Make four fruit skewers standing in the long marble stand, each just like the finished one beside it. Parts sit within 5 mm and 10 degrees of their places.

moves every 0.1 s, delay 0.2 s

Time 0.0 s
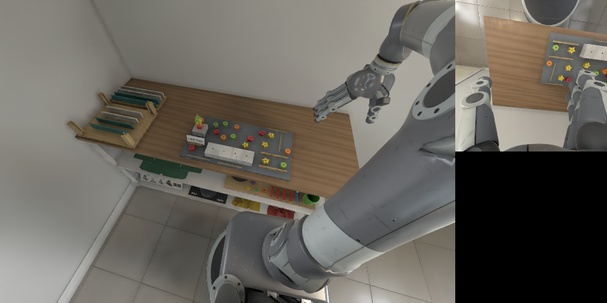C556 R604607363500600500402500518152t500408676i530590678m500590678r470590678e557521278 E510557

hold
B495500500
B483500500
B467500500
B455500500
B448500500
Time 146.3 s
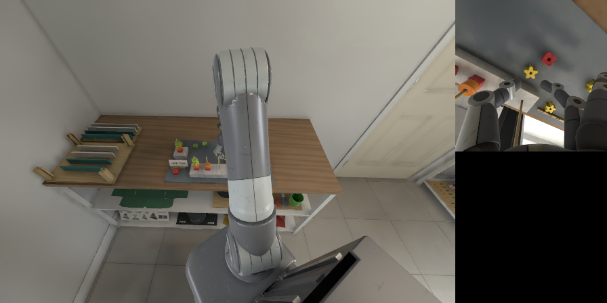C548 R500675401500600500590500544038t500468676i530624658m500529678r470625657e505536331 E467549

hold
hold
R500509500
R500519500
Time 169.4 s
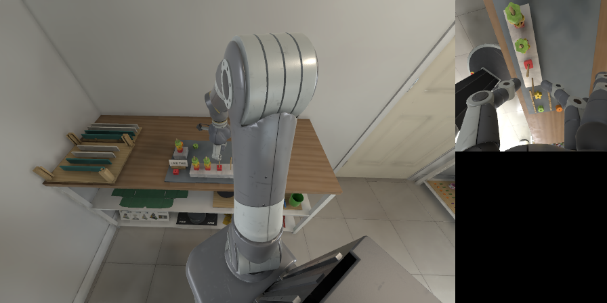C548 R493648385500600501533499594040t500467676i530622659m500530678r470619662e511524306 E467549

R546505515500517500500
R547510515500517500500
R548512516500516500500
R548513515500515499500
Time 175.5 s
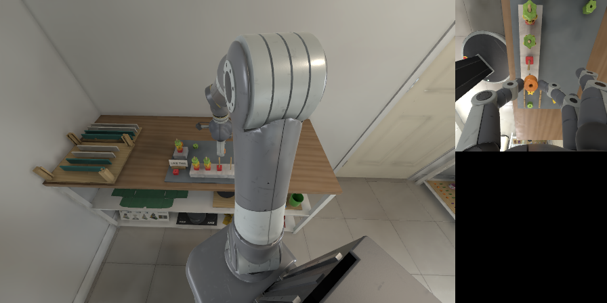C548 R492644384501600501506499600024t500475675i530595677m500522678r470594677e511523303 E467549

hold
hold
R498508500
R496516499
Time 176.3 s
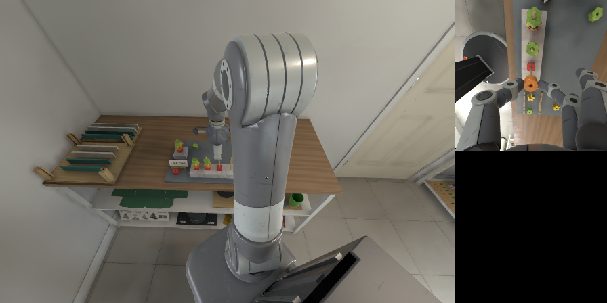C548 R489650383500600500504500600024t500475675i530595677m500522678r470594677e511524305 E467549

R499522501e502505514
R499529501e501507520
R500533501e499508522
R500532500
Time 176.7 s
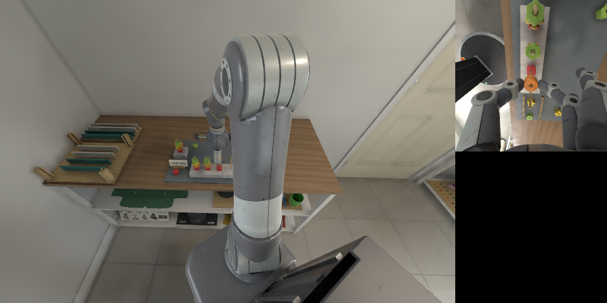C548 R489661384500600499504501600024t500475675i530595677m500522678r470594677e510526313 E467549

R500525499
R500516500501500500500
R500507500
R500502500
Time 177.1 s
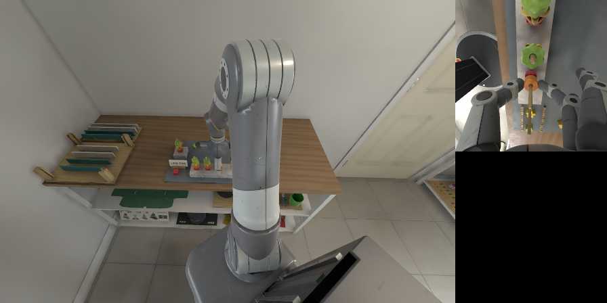C548 R489671383500600499504501600024t500475675i530595677m500522678r470594677e510529320 E467549

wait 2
Rt500505499m500492498
Rt500502499m500497499
R500500500t500499500m500501500
R500498500t500498500m500502500
R500491500t500497500m500503500
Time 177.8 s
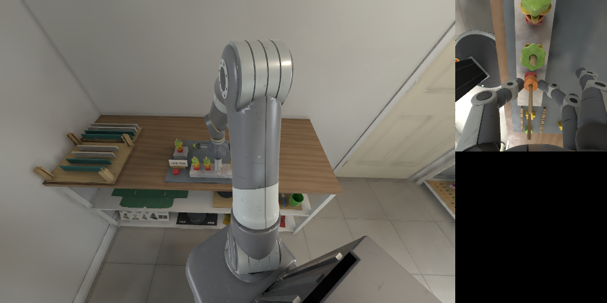C548 R489672384500600500504500600026t500474675i530595677m500523678r470594677e509529321 E467549

R500482500t500497500m500503500
R500469500500502500500t500497500
R501459501500504500500i500512493m500503500r500513494
R505454503500506500500i500517491r500517491
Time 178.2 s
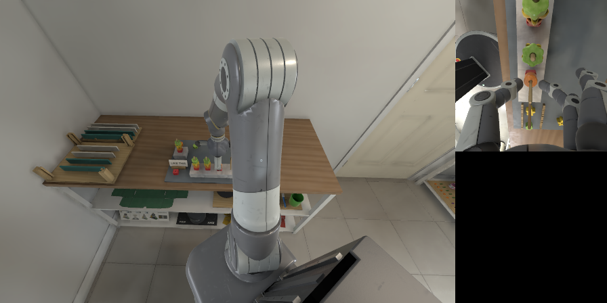C548 R489664384500600500505500600032t500471675i530595677m500526678r470594677e510527315 E467549

R511456507499507500500t500499500i500521487r500517490
R524467515499508500500i500516489m500501500r500513491
R536480523499508499500i500513490r500512491
R542491526499507500500i500509493r500511491
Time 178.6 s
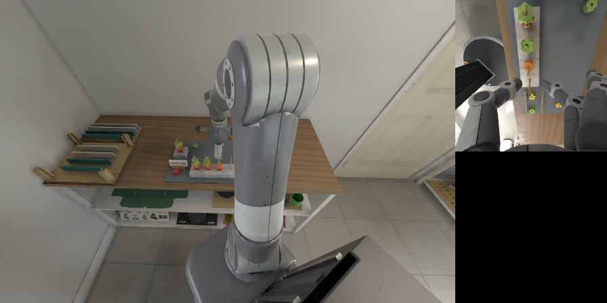C548 R492647386499600501514499599035t500470676i530613667m500528678r470611668e511524306 E467549

R542498527500507500500i500506495r500508493
R542502527500507500500
R542505527500506499500
R542509526500506499500
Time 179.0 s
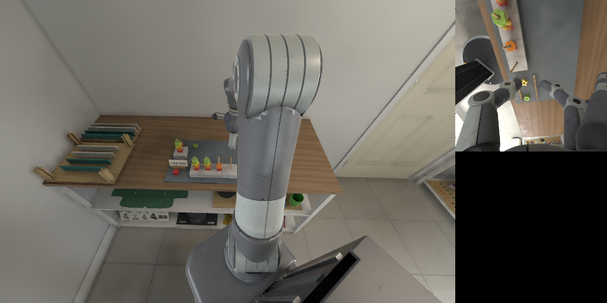C548 R513644399499600500526500597036t500470676i530624658m500528678r470623658e515526313 E467549

R541513525501507500500
R538519523501508500500
R535527522501507499500e515516529
R529535518501507499500
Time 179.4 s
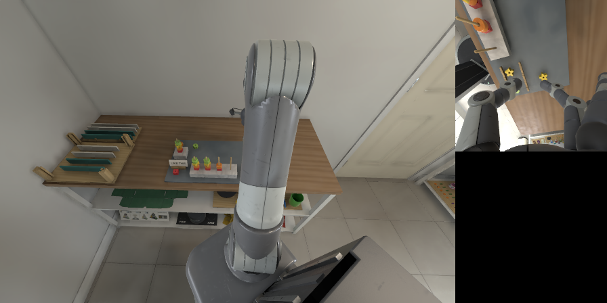C548 R530650409499600500536501593036t500470676i530624657m500528678r470624657e520531325 E467549

R522540514501508500500
R513541508501507500500
R507538505501505499500
R503530502501504499500
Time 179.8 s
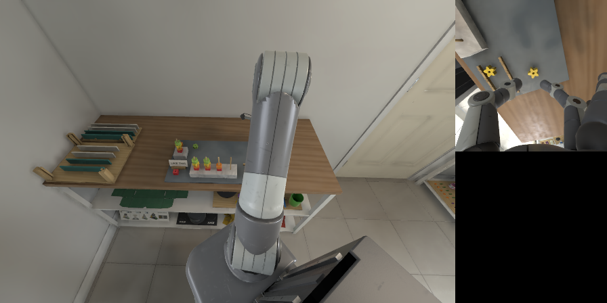C548 R541667415499600500546501589036t500470676i530624657m500528678r470624657e526540337 E467549

R501521501
R500511500501501500500
hold
hold
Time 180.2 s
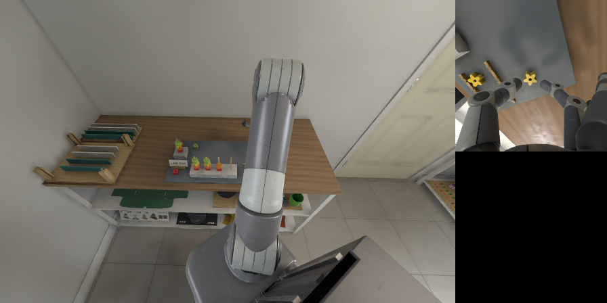C548 R542676416500600500550500587036t500470676i530624657m500528678r470624657e526544342 E467549

R500500500500500500500
R500502500
R500509499
R500517499500501500500
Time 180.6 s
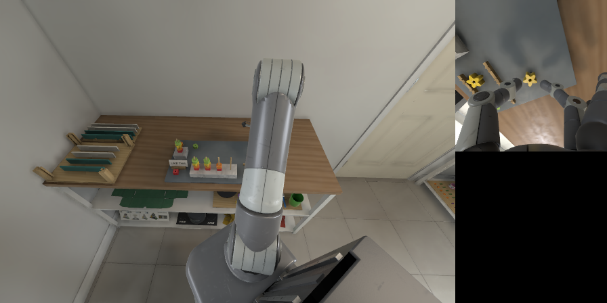C548 R542677416500600500550500587036t500470676i530624657m500528678r470624657e526544342 E467549

R500520500
R500519500
R500511500
hold
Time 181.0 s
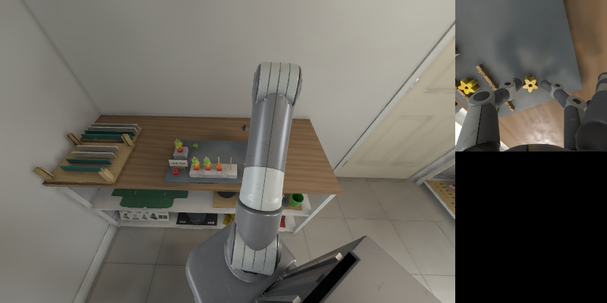C548 R542684416500600500551500586036t500470676i530624657m500528678r470624657e527547345 E467549

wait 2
Rt500503500m500496500
Rt500504500
Rm500496500
Rt500504500m500495500
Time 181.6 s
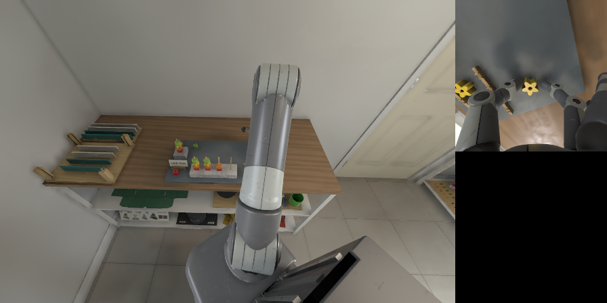C548 R542686416500600500551500586032t500471675i530624657m500526678r470624657e527548346 E467549

Rt500504500
Rt500504500m500496500
Rt500504500m500495500
Rt500504500
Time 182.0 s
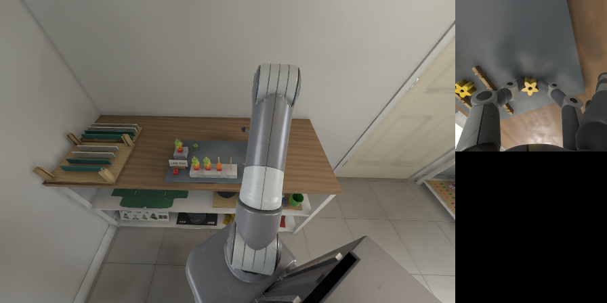C548 R542686416500600500551500586023t500476675i530624657m500521678r470624657e527548346 E467549

Rt500504500m500495500
Rt500501500m500497499
Rt500503499i500496504m500493497r500496504
Rt500505498i500493506m500490496r500493506
R500499500i500493506r500493506
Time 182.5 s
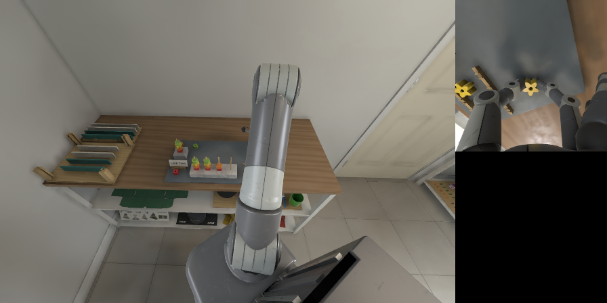C548 R542686416500600500551500586018t500478676i530624657m500519678r470624657e527548346 E467549

R500490500t500507498i500492506m500490497r500492506
R500479500500499500500t500505499i500492506m500494498r500492506
R500466499500497500500t500503499i500492506m500496499r500492506
R498457499500494500500i500493505r500493505
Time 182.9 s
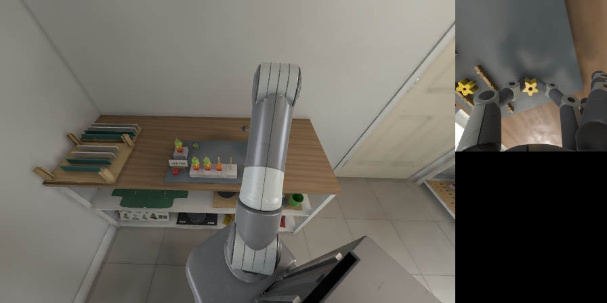C548 R542681416500600500550500587017t500478676i530615665m500518678r470615665e527546344 E467549

R490455494500492500500i500496502m500494498r500496502
R481458488499490500500t500504499m500493498r500498501
R470466482499490500500t500505498i500497502m500492497r500497502
R463474477500490500500t500506498i500493504m500491497r500493504
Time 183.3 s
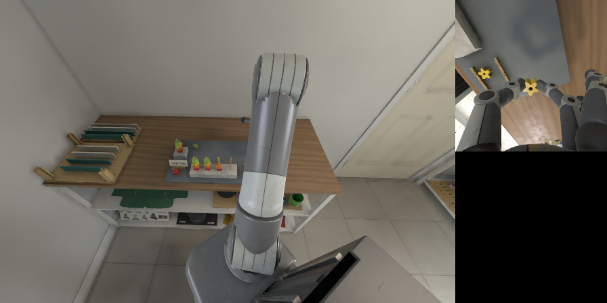C548 R539665414500600501542499591017t500478676i530608670m500518678r470608670e525539336 E467549

R459481474499490500500t500507498i500492505m500490496
R457485474499491500500i500494503m500488496
R457487474499492500500i500495502r500495502
R457487473499491500500t500506498m500490497r500495502
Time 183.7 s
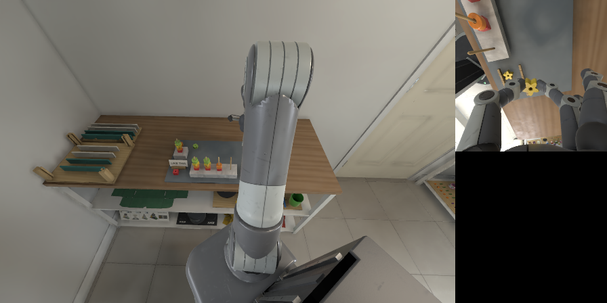C548 R520653403500600501526499597016t500479676i530601674m500518678r470602673e517529320 E467549

R457488473499491500500i500496502m500489496r500495502
R458489474499492501500i500497502m500491497r500496502
R461489477500492501500t500505498i500497501m500492497
R467490480500493500500t500506498m500490497
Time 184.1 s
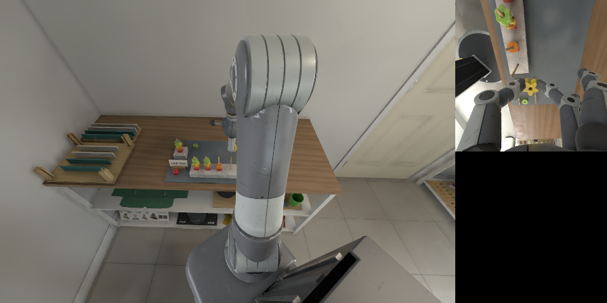C548 R501648391500600500513500599016t500478676i530597676m500518678r470596675e513525309 E467549

R475493484499495500500t500505498m500492497
R482495489499497501500t500503499i500503499m500495498r500503499
R490497494499498501500i500507497r500507497
R497499498i500509496r500508496
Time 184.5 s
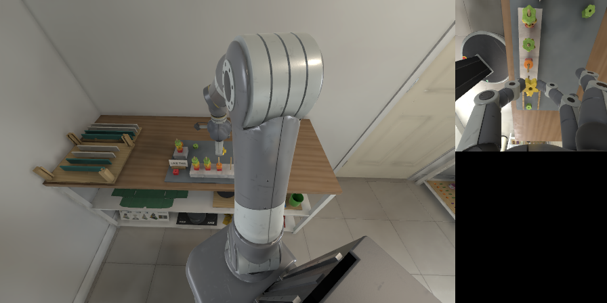C548 R489644384500600501505499600017t500478676i530595676m500518678r470595676e511523303 E467549

Ri500508496r500508496
Ri500506497r500506496
R500501500
R497507500
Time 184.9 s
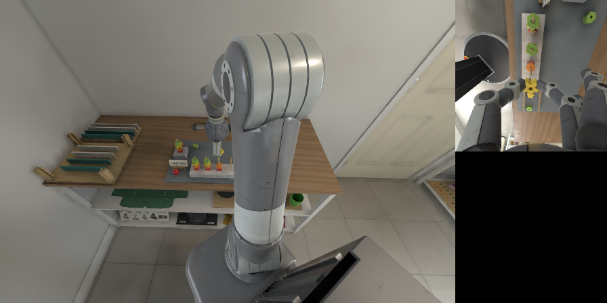C548 R488644384500600500504500600017t500478676i530604672m500519678r470604672e511523303 E467549

R495514500i500502499r500502499
R495516500
R497514499
R499511499
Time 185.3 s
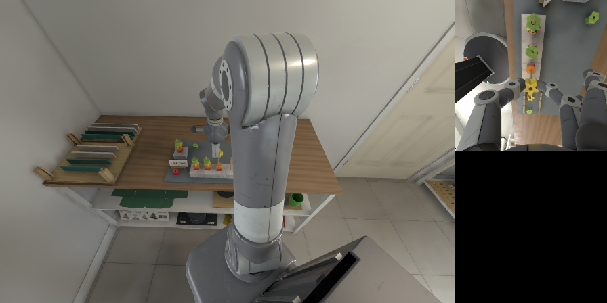C548 R487648384500600500504500600017t500478676i530607671m500519678r470607670e510523305 E467549

R500511500
R500516500
R500522500e501505514
R500526500e501506517
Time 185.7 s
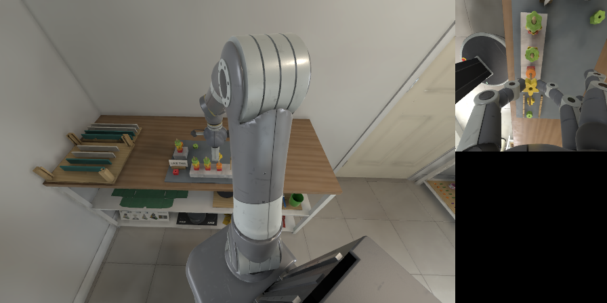C548 R487655384500600500504500600017t500478676i530608670m500519678r470607670e509525310 E467549

R501527500e499507517
R500521500m500493498r500499500e498506513
R500513500m500495498r500498501e499504508
R500506500e500501504
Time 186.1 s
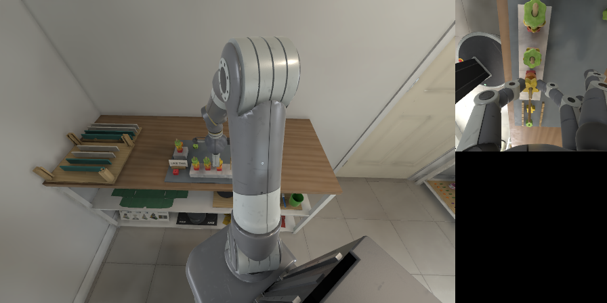C548 R487665383500600499504501600017t500478676i530608670m500519678r470607670e510527315 E467549

Rr500501500
Rt500504499m500494498r500500501
Ri500499501m500492498r500498501
Ri500498501m500494498r500496502
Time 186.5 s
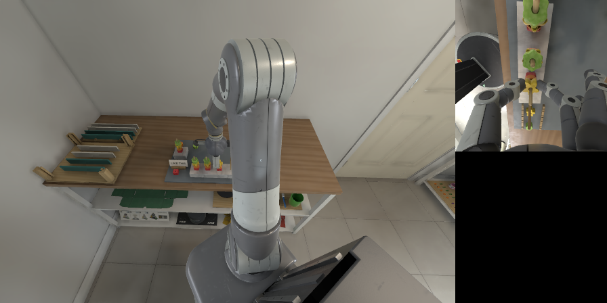C548 R487667384500600500504500600017t500478676i530607670m500518678r470607670e509528318 E467549

Rt500501500i500499500m500498500r500499500
R500500500500499500500t500499500i500501499m500501500r500503498
Rt500498500i500502499m500502500r500503498
R500498500500500500500t500496500m500504500r500502499
R500490500t500495500m500505500
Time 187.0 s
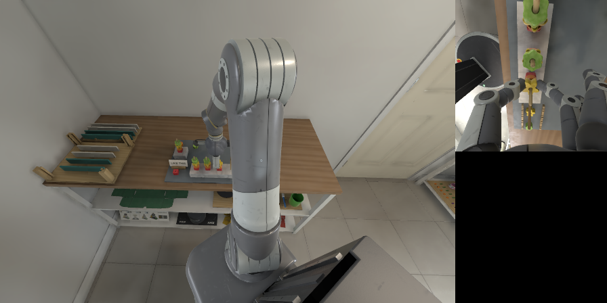C548 R487667384500600500503500600019t500478676i530607670m500519678r470605671e509528318 E467549

R500481501t500493500i500508495m500508500r500509494
R499469502500498500500t500494500i500512491r500513491
R495462506500495500500r500514490
R484470520500493500500i500509492r500510492
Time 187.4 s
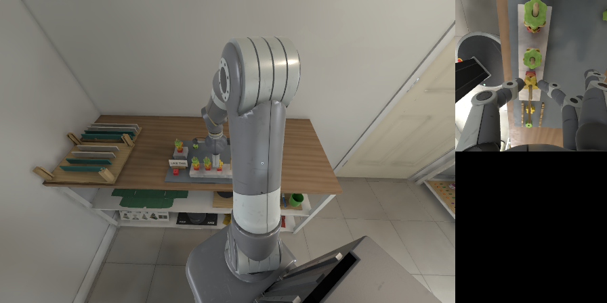C548 R487663384500600500504500600028t500473676i530609669m500524678r470608669e510527315 E467549

R474487533500492499500i500507494m500501500r500506495
R468500541499492499500r500504497
R468505541499493500500
R469508540500493501500r500501499
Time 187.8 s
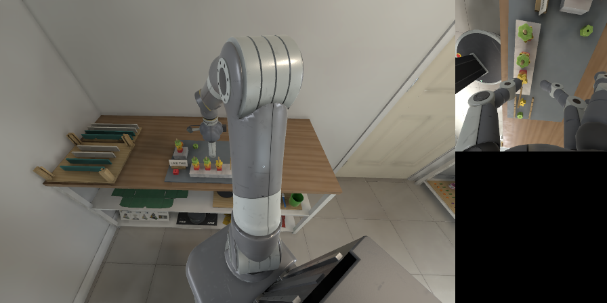C548 R480651392500600501494499600036t500469676i530621659m500528678r470622659e509527315 E467549

R469511541501493500500
R468513540501493500500
R469516539501493501500
R472522537501493501500
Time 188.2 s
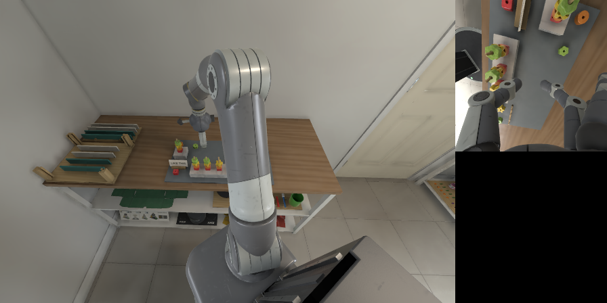C548 R466654410500600499483501599036t500469676i530624657m500529678r470624658e502537332 E467549

R475528533501493500500
R481532525501493500500
R487533516501494501500e495525521
R494528509502495501500
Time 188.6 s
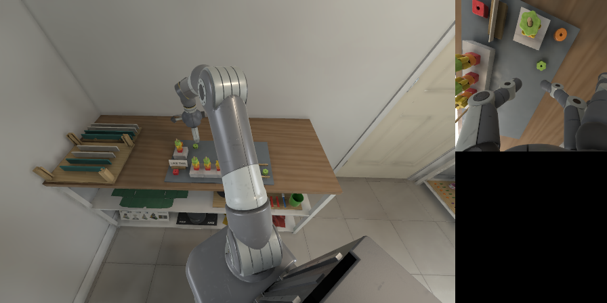C548 R454663426501600499472501596036t500469676i530624657m500529678r470624657e495551348 E467549

R498521505502497501500
R499511500
R500503500
R500500500500500500500
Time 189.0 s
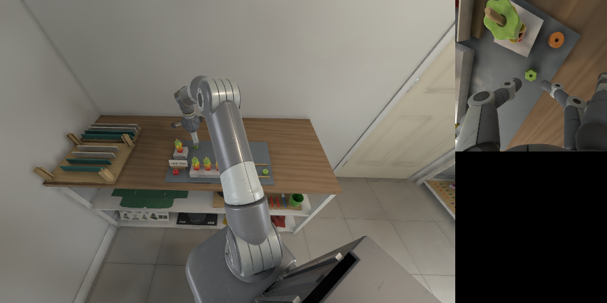C548 R450676431500600500465500594036t500469676i530624657m500529678r470624657e493561355 E467549

R500500500
hold
R501501500
R500509500
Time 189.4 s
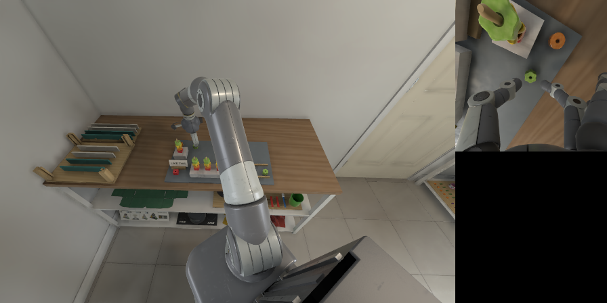C548 R450677431500600500465500594036t500469676i530624657m500529678r470624657e493561355 E467549

R500518499
R500521499
R500518500
R500510500
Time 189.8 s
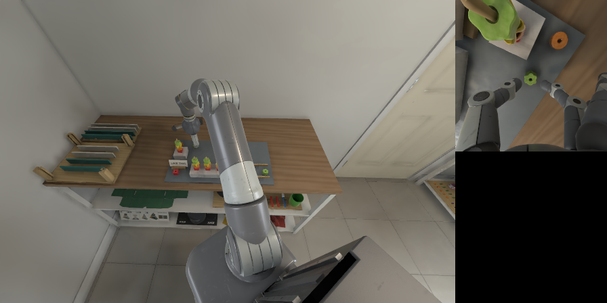C548 R451682431500600500465500594036t500469676i530624657m500529678r470624657e492564357 E467549

hold
R500499500
hold
Rt500504500m500496500
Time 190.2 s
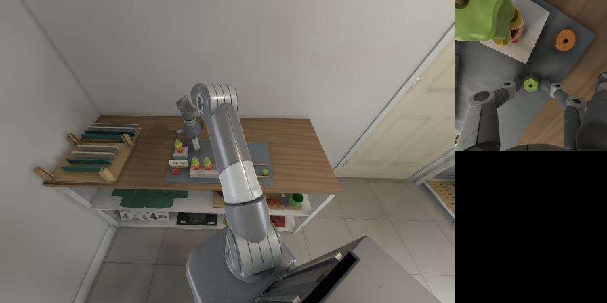C548 R450686431500600500465500594036t500469676i530624657m500529678r470624657e492565358 E467549

Rt500505500m500495500
R500500500
Rt500505500m500495500
Rt500505500m500495500
Rt500505500m500495500
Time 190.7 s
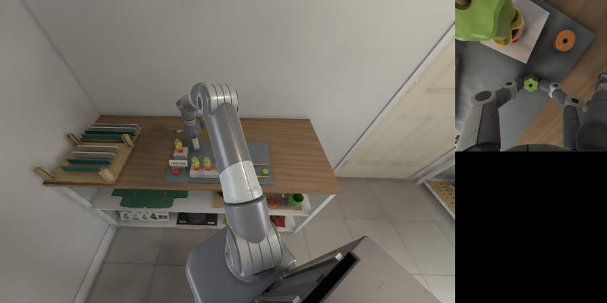C548 R450686431500600500465500594028t500473676i530624657m500524678r470624657e492565358 E467549

Rt500501499m500498499
Rt500503499i500497503m500494498r500497503
Rt500506498i500493506m500489496r500493506
Rt500507498i500493506m500489496r500493506
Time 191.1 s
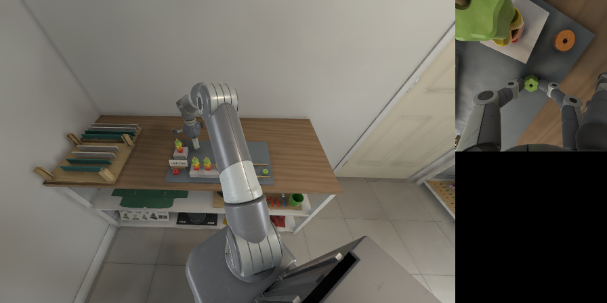C548 R450686431500600500465500594023t500475676i530624657m500522678r470624657e492565358 E467549

R500498500t500508497i500492506m500488496r500492506
R501490499i500492506r500492506
R503481497i500492506r500492506
R512475486500503500500t500507498i500492505r500492505
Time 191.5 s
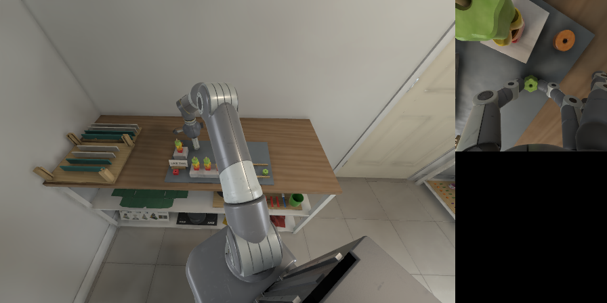C548 R451684431500600500465500594021t500477675i530615665m500521678r470615665e492564357 E467549

R522474474500506500500i500492505r500492505
R528473467500508500500i500492505r500492505
R530473466499509500500i500492505r500492505
R530473466499509500500r500492504
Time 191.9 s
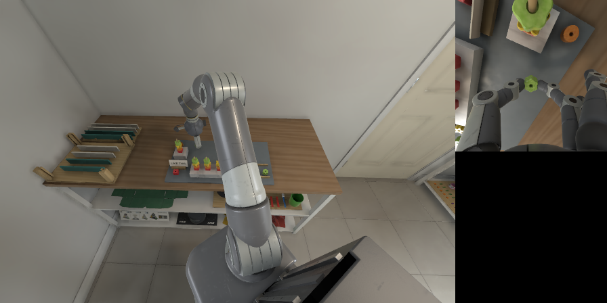C548 R459673421500600501472499596021t500477675i530606671m500521678r470606671e497550347 E467549

R530474466499508500500
R530473465499508500500
R531474465499509499500r500497501
R530474465499509499500
